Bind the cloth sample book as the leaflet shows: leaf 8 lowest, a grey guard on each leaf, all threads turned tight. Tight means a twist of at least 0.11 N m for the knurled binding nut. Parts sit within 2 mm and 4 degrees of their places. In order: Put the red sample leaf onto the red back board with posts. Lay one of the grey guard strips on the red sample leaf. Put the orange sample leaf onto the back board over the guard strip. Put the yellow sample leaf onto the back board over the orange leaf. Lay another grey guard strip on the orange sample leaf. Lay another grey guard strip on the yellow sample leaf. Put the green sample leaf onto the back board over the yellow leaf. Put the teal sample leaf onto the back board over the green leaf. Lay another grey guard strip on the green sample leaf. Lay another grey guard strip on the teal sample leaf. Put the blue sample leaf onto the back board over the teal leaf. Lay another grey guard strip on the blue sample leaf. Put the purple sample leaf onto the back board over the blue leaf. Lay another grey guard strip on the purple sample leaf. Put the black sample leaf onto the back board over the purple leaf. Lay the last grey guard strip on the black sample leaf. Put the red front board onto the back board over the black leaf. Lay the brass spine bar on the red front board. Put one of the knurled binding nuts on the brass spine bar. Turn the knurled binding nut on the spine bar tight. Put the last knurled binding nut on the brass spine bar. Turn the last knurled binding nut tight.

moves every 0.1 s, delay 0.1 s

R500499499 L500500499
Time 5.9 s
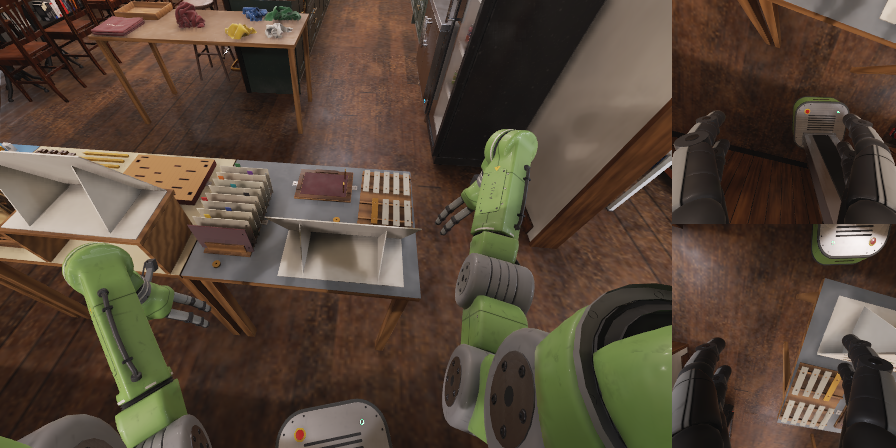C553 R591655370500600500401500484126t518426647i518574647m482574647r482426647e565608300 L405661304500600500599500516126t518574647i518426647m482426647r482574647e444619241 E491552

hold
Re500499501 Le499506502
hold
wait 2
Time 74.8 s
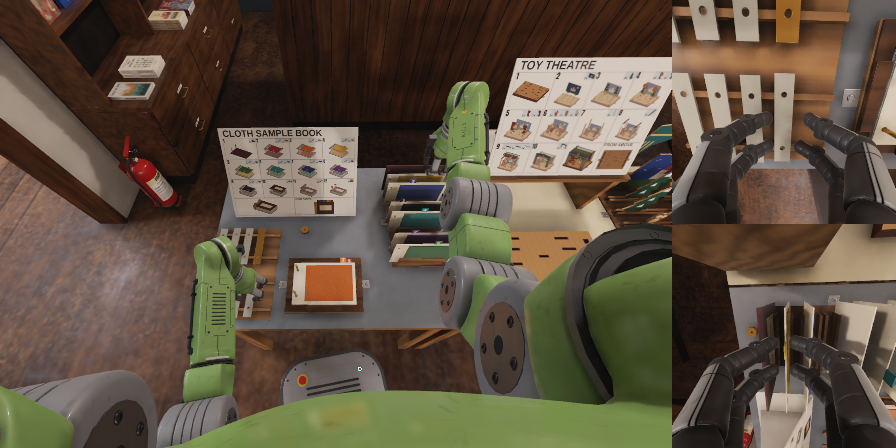C560 R576667398500600509501509400012t518486647i518514647m482514646r482486647e560602317 L436699309500600500600500498026t518525646i518483645m482483645r482517645e449628233 E490560

R500509499 L501507500t500498500i500495501m500495501r500506501
R501513498 L501510500t500499500
R501515499 L501511500
R500516498 L502510500501501500500
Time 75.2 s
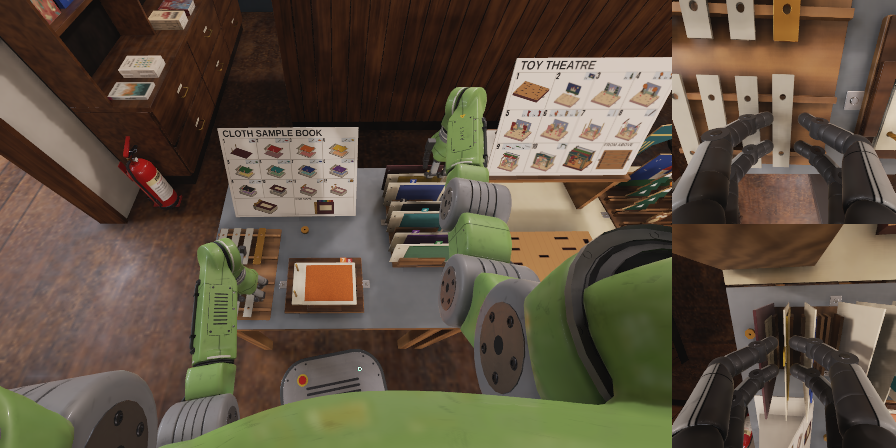C560 R576672398500600509501509400012t518486647i518514647m482514646r482486647e560603317 L437703309500600500600500498028t518523646i518479646m482479646r482522646e449629234 E490560

R499514498 L503508499
R500510498 L503505498i500499500
R500506499 L502502498
R500506498i500501500m500500501 L501501499
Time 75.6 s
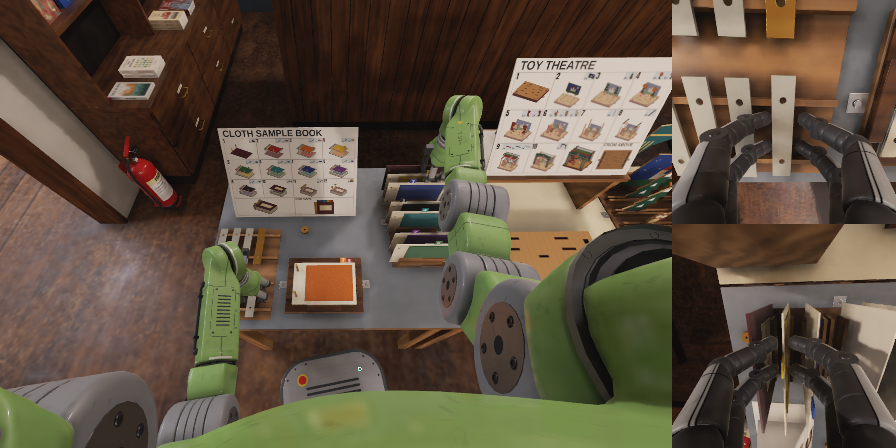C560 R576676399500600509501509400011t518486647i518513646m482514646r482486647e560604318 L438706309500600501600500497029t518523646i518478646m482478646r482522646e449630234 E490560

hold
Rm500501501
Ri500502501 Le499496503
hold
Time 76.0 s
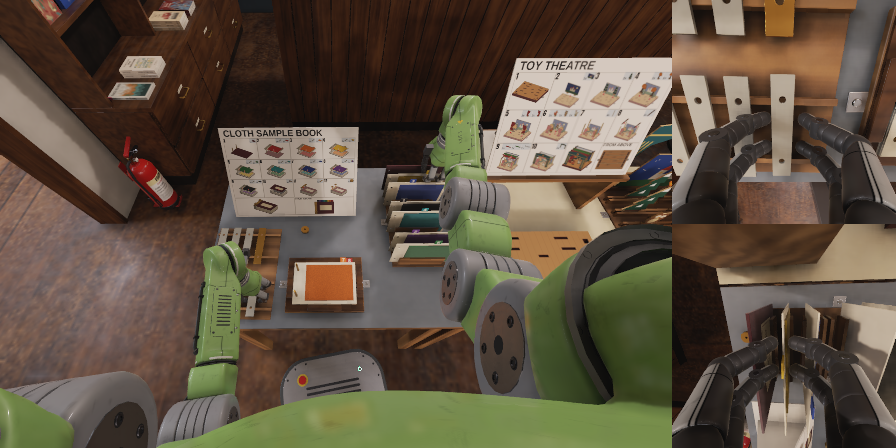C560 R576676399500600509501509400011t518486647i518513646m482514646r482486647e560604319 L438706310500600500600500497029t518523646i518478646m482478646r482522646e449630234 E490560

Ri500503501 Lm500499501
Rt500503500i500499501m500498501r500503500 Lt500498500i500502500m500502500r500498500
Rt500505500i500496500m500496500r500505500 Lt500492500i500504500m500504500r500496500
Rt500505500i500495500m500495500r500505500 L500500500t500496500i500504500m500504500
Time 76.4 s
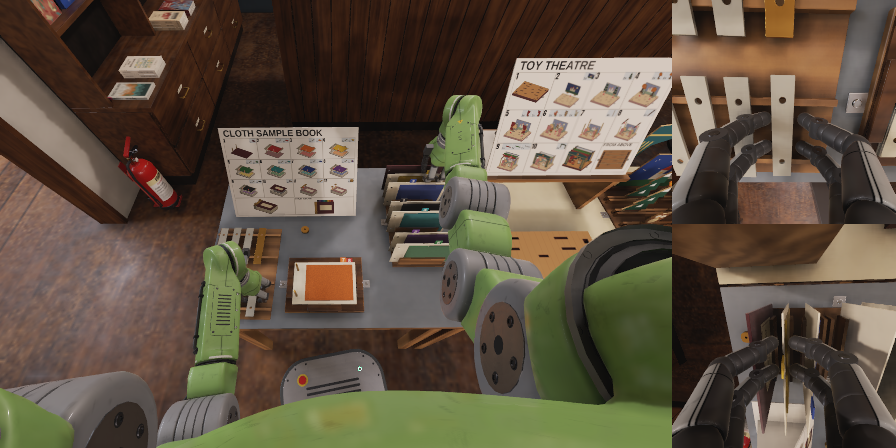C560 R577676399500600508501508400007t518489647i518512647m482512647r482488647e560604319 L438706310500600500600500497025t518520646i518479646m482479646r482521646e449630235 E490560

Rt500505500i500495500m500495500r500506500 Lt500496500i500504500m500504500r500496500
Rt500501500i500501501m500501501r500506500 L500499499t500501500i500499500m500504500r500496500
Rt500504498i500495498m500496498r500505498 Lt500497499i500504499m500503499r500497499
R499499497t500509496i500487494m500487494r500512494 L500499498t500492497i500512496m500511496r500490496
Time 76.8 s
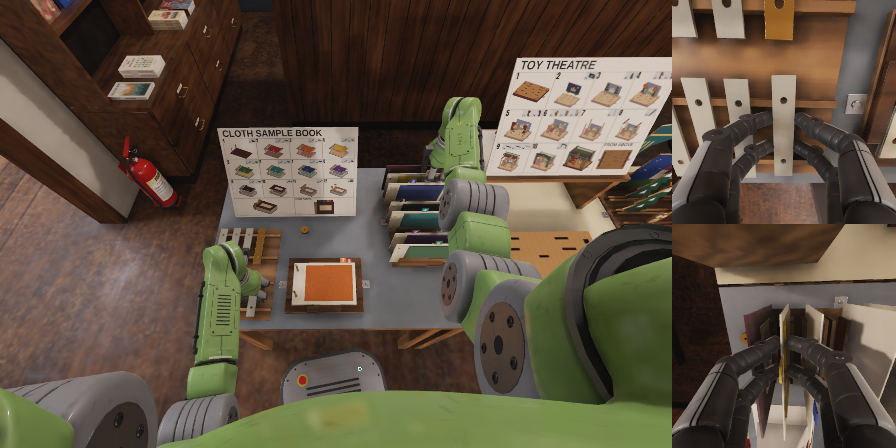C560 R576677398500600509501509400002t518491647i518510647m482509647r482491648e560604318 L438705309500600500600500497023t518518647i518480647m482481647r482519647e449630233 E490560

R499494498t500513493i500480489m500480489r500518489 L500494499t500487495i500519493m500518493r500483493
R499485498t500513493m500481490r500519490 L502487500t500486494i500519492m500519492r500482492
R499473499 L509476502t500487495r500482493
R500463499 L516467504
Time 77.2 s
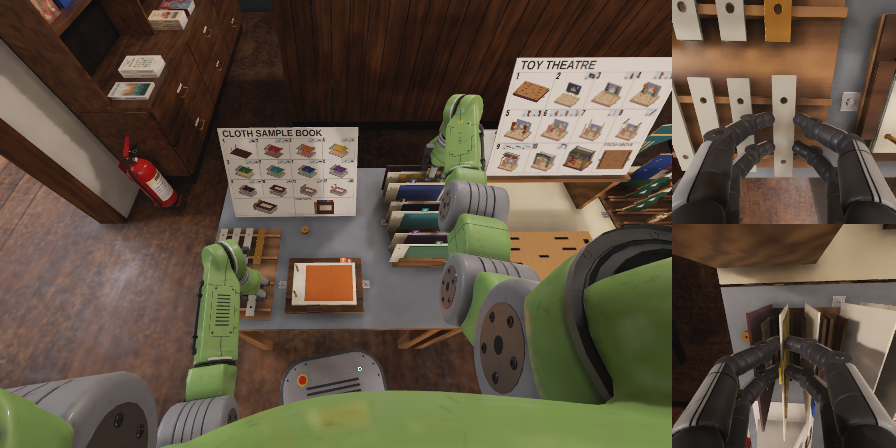C560 R576672398500600509501509400000t518492646i518508646m482508646r482492646e560604317 L440700310500600501600500497019t518517646i518482646m482483646r482517645e449628233 E490560

R499455499i500482491 L523464507i500518493
R500450499 L528467509
R499448499 L535479511499499499500
R499448498499500500500 L541492513499498499500
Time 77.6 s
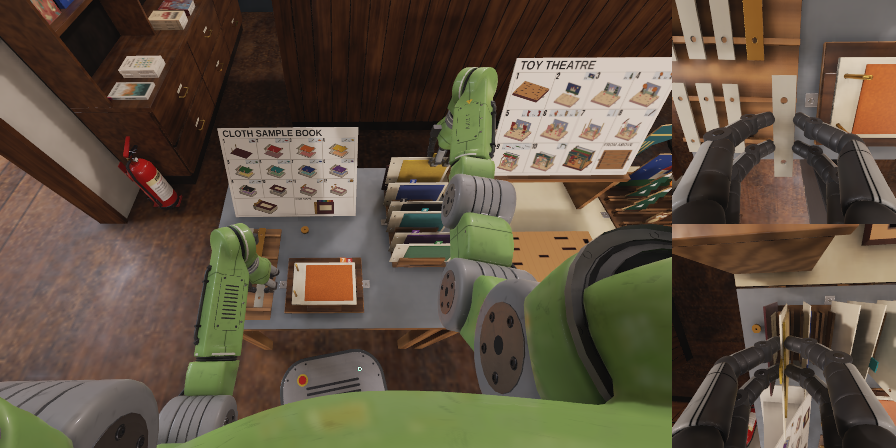C560 R576653398500600510501510400000t518492646i518508646m482508646r482492646e560597317 L451688314500600501600500497019t518517646i518482646m482483646r482517646e448626236 E490560

R498453492498500500500 L542502514
R496461484497500500500 L539505512500499499500
R494476470495500500500 L529504509
R492487458494500500500 L518503504
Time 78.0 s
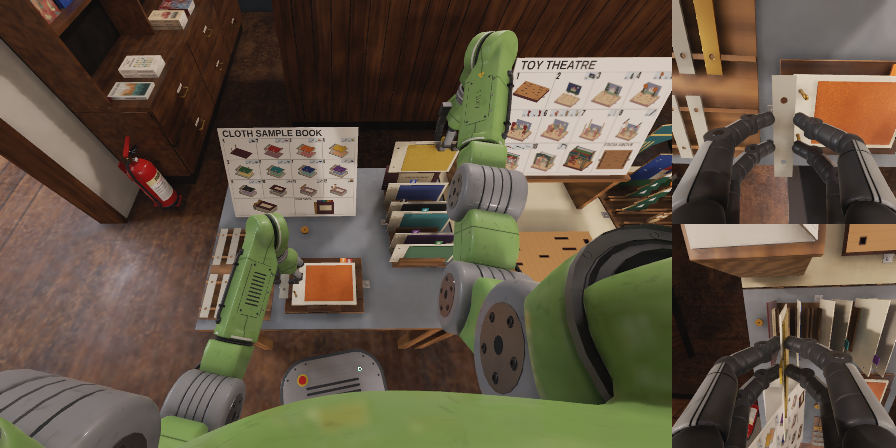C560 R575638392500600507501507400000t518492646i518508646m482508646r482492646e559591313 L466689318499600500600501499019t518517646i518482646m482483646r482517646e450627243 E490560

R491495458494500500500 L508502501
R493497468495500500500
R495499483
R498500494
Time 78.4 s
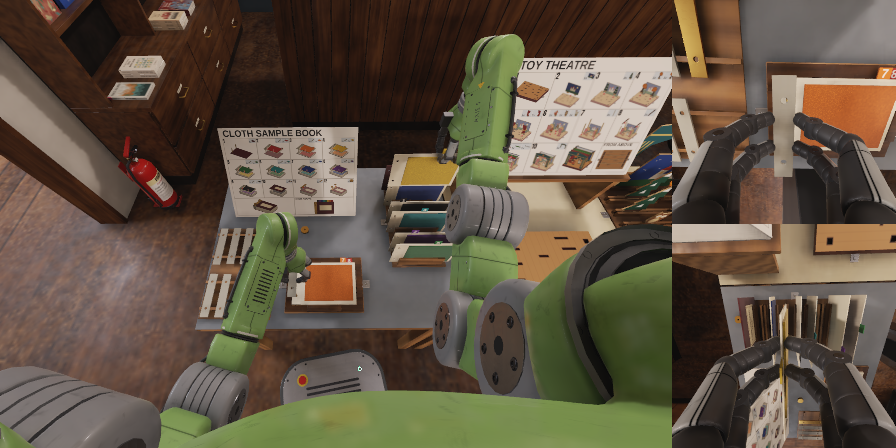C560 R573636380500600502501502400000t518492646i518508646m482508646r482492646e557593306 L469690319500600500600500499019t518517646i518482646m482483646r482517646e450627245 E490560

hold
hold
hold
hold
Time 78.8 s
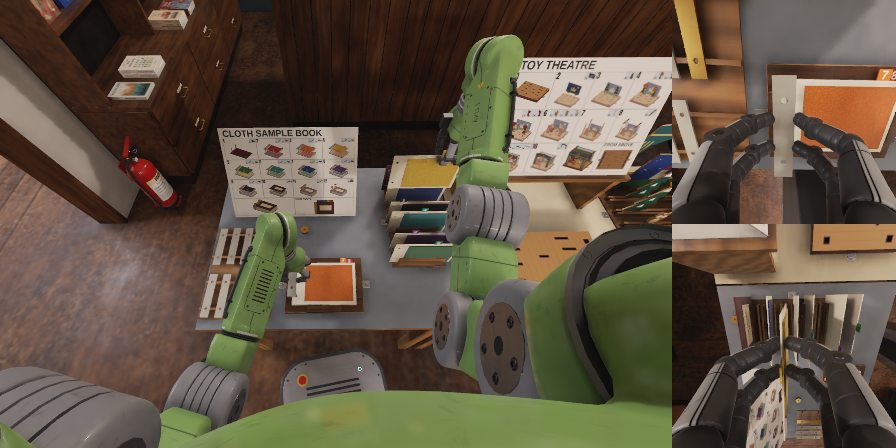C560 R572637379500600500501500400000t518492646i518508646m482508646r482492646e557592305 L469690319500600500600500499019t518517646i518482646m482483646r482517646e450627244 E490560

R499498496
R499498496 L499499498
hold
hold
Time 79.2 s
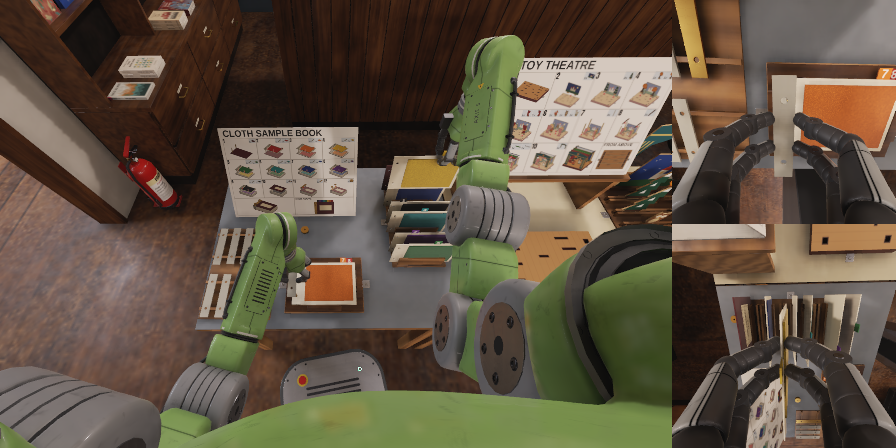C560 R573636379500600500501500400000t518492646i518508646m482508646r482492646e557592305 L469690319500600500600500499019t518517646i518482646m482483646r482517646e450627244 E490560

hold
L500500498
L501501497
L503502496
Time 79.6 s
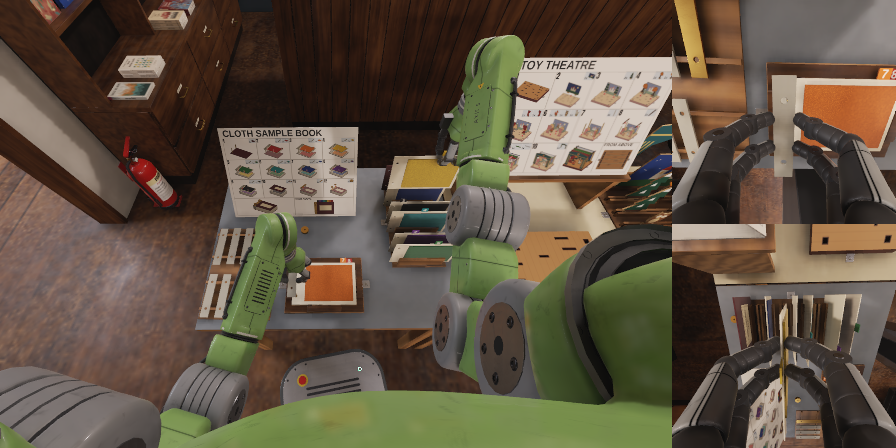C560 R572636379500600500501500400000t518492646i518508646m482508646r482492646e557592305 L469690319500600500600500499019t518517646i518482646m482483646r482517646e450627243 E490560

L503504496501501500500
L502505496
L501506497
L501507498
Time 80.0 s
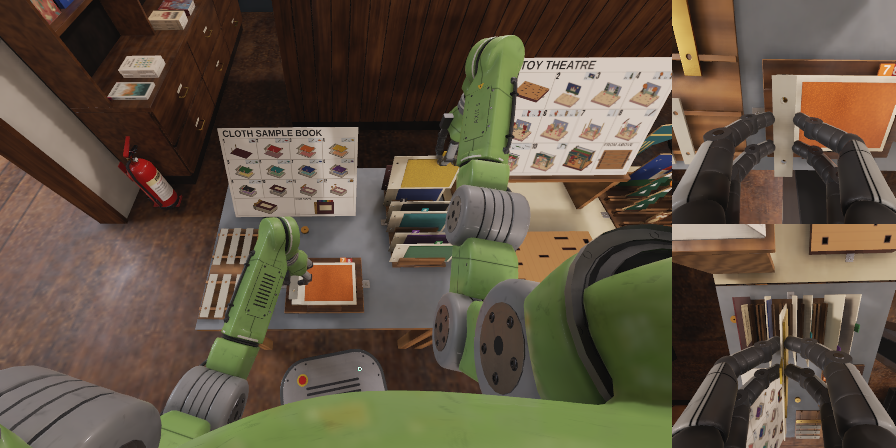C560 R572636379500600500501500400000t518492646i518508646m482508646r482492646e557592305 L470692318500600501600500498019t518517646i518482646m482483646r482517646e450628243 E490560

L500508499
L499506499
L499504499
hold
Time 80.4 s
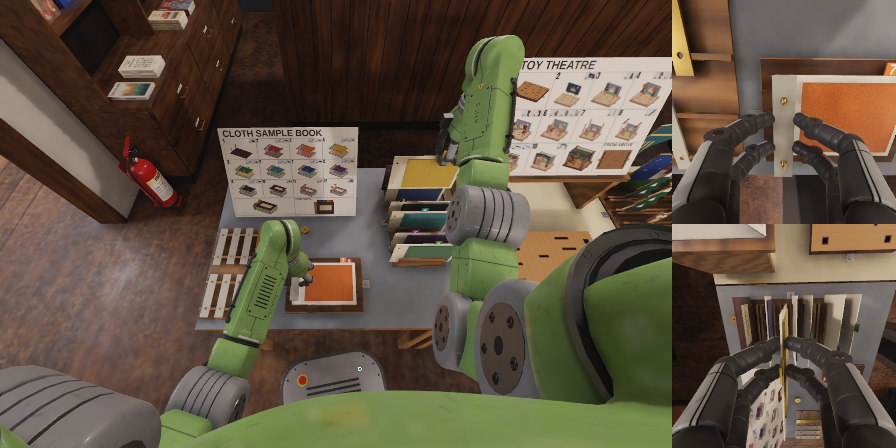C560 R572636379500600500501500400000t518492646i518508646m482508646r482492646e557592305 L470695318500600501600500498019t518517646i518482646m482483646r482517646e450629242 E490560

L500501499
hold
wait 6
L499504500
Rt500512495 L499509500
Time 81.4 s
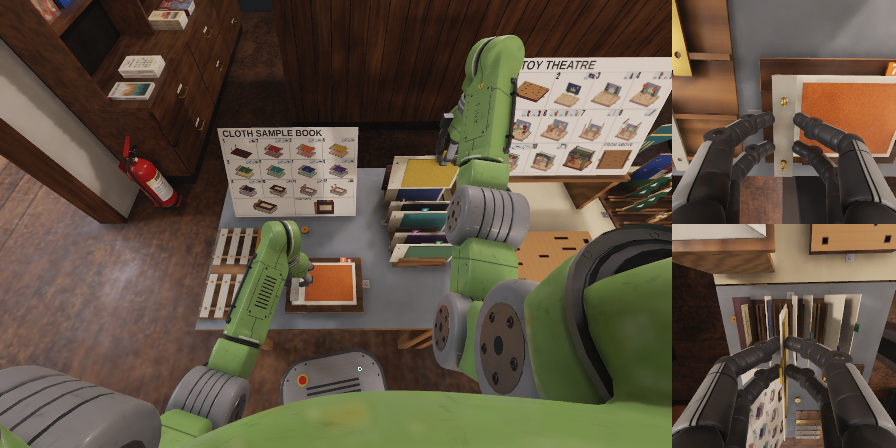C560 R572636379500600500501500400000t518492646i518508646m482508646r482492646e557592305 L470696318500600501600500498019t518517646i518482646m482483646r482517646e450629243 E490560

L500513499
L500514499
L499512499
L499508499
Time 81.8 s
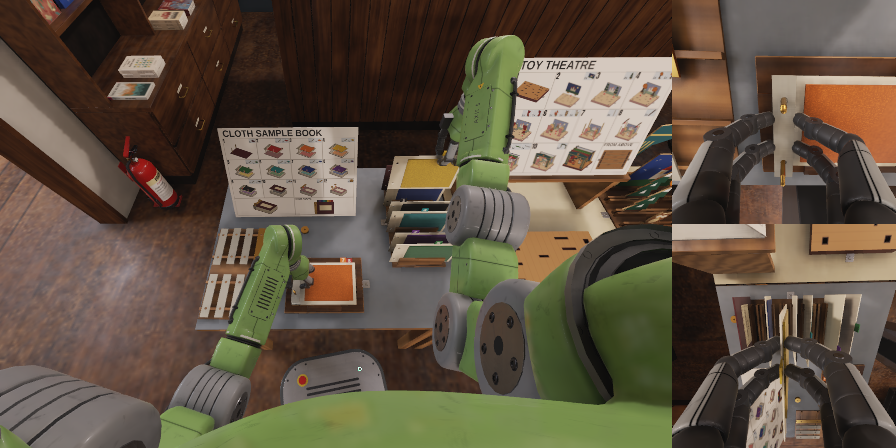C560 R572636379500600500501500400000t518492646i518508646m482508646r482492646e557592305 L470701318500600501600500498019t518517646i518482646m482483646r482517646e450630243 E490560

hold
hold
hold
Lt500493498i500509497m500509497r500491497
Lt500499500i500501500m500501500r500499500
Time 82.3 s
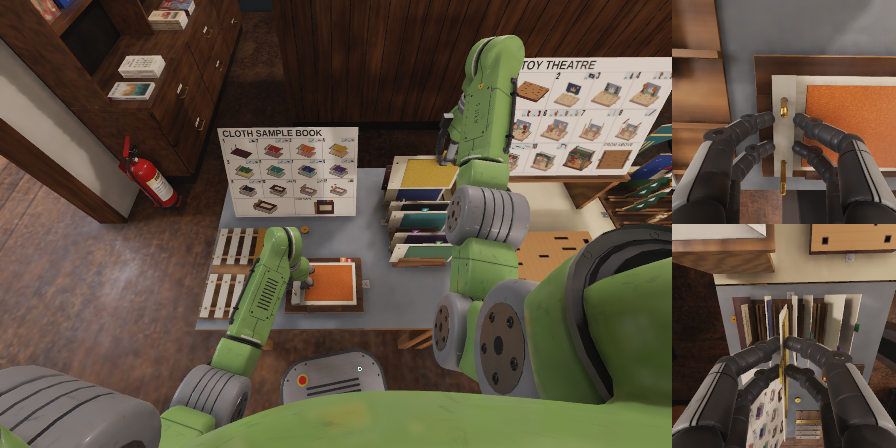C560 R572636379500600500501500400000t518492646i518508646m482508646r482492646e557592305 L470702318500600501600500498019t518517646i518482646m482483646r482517646e450631243 E490560

Lt500501500i500499500m500499500r500501500
L499498499t500501500i500499500m500499500r500501500
Lt500502500i500498500m500498500r500502500
R497499498 L500496499t500503500i500498500m500498500r500502500
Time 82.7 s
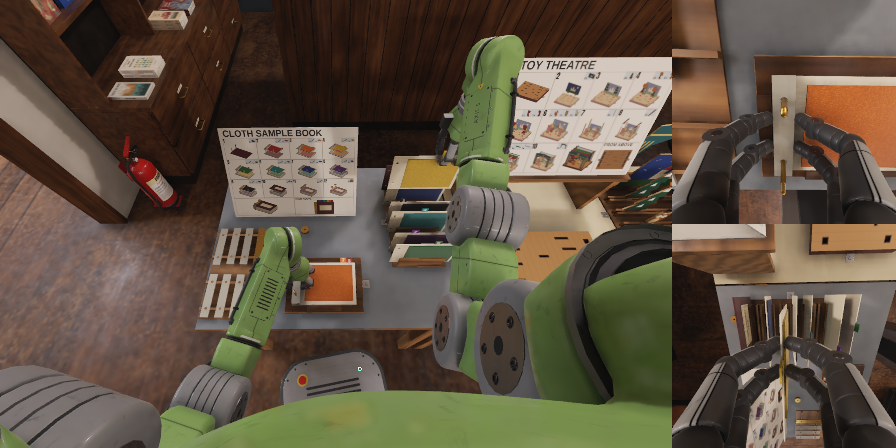C560 R572636379500600500501500400000t518492646i518508646m482508646r482492646e557592305 L470702318500600501600500498023t518519646i518480646m482481646r482520646e450631243 E490560

R489499495 L500491499t500509500i500492500m500491500r500509500
R477498492500500501500 L500484499t500514500i500486500m500486500r500514500
R462498487500500503500 L499475499501500500500t500517500i500482500m500482500r500518500
R450498483499500504500 L500469499503498501500t500518500i500481500m500481500r500519500
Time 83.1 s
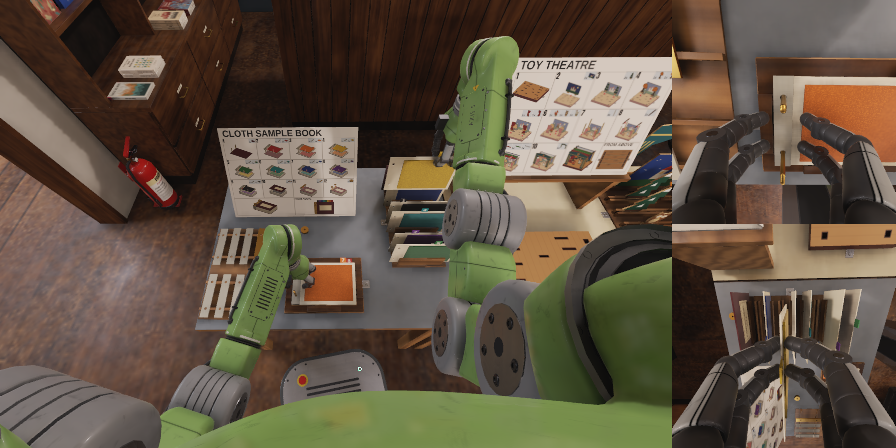C560 R566636377499600500501500400000t518492646i518508646m482508646r482492646e553594302 L470697318500600501600500498045t518530647i518470647m482470647r482530646e450629242 E490560

R445498481499500504500 L504470501508494501500t500518500i500481500m500481500r500520500
R444498481499500504500 L508476502515489502500t500518500i500481500m500481500r500519500
R445500481500500505500 L511482504521485503500t500517500i500481500m500481500r500519500e492501476
R448502481500500506500 L513485505524483504500t500515500i500482500m500482500r500518500e490502476
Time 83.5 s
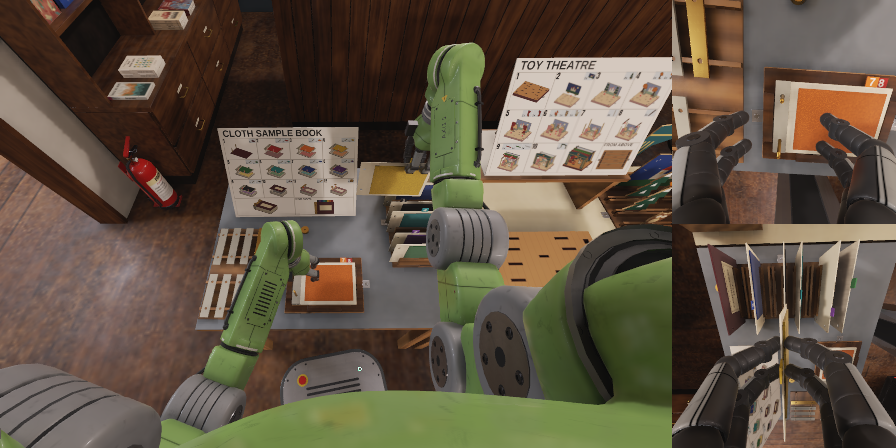C560 R544636370494600500501500400000t518492646i518508646m482508646r482492646e546597295 L473686320497599516600501509091t518553647i518447647m482447647r482553647e448628235 E490560

R461513478499500509500 L514485506526484501500t500518500i500482500m500482500r500518500
R476525475499500513500 L514485506527485498500t500515498i500482496m500482496r500518496
R490535472499500516500e508532472 L514485507527485495500t500514496i500487496m500487496r500513496e490503488
R495537470499500517500 L514486506527486492500i500493496
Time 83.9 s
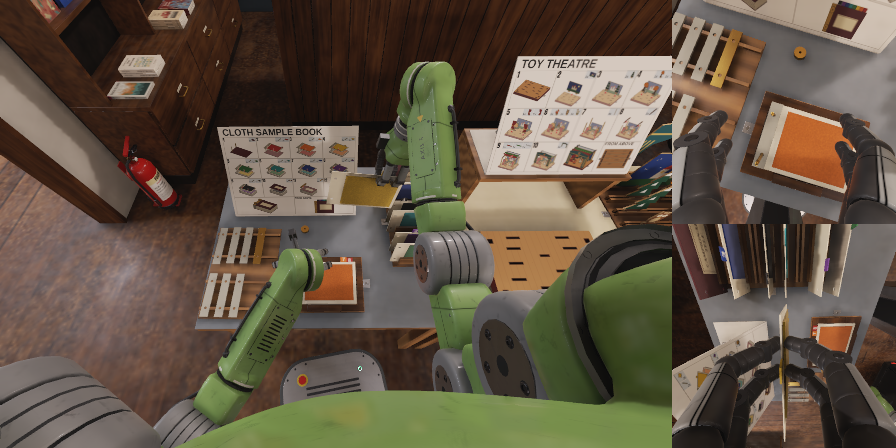C560 R530642361481598500501500400000t518492646i518508646m482508646r482492646e545606286 L478679324489587549595494531126t518574646i518424645m482424645r482576645e443629228 E490560

R487527470499500513500 L513486506527488490500t500505497
R475512473500500507500 L512487506527490488500r500501499
R471502478 L512487507527491485500m500499499
R476499484 L511487506526492482500
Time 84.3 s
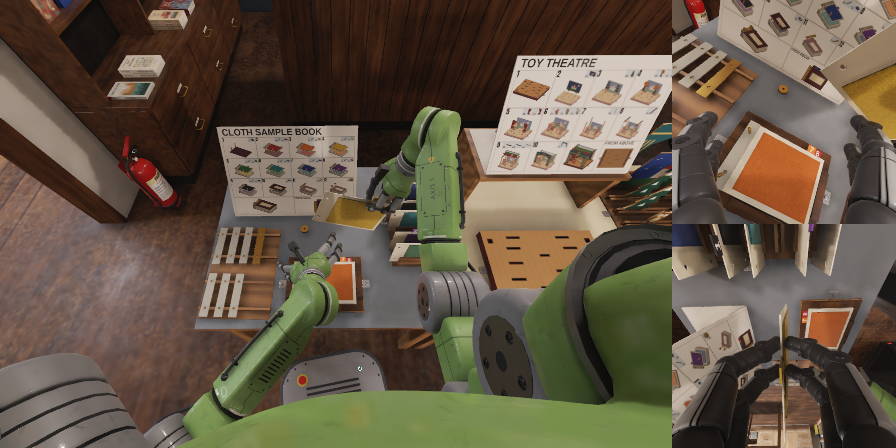C560 R522651351466594500500500400000t518492646i518508646m482508646r482492646e544614276 L483672328490565576586467540126t518581642i518419643m482419643r482581643e435631224 E490560

R487498492 L511488506525493481500
R496499497 L512488507524494480500
L512489507523496479500
L512488506523497478500
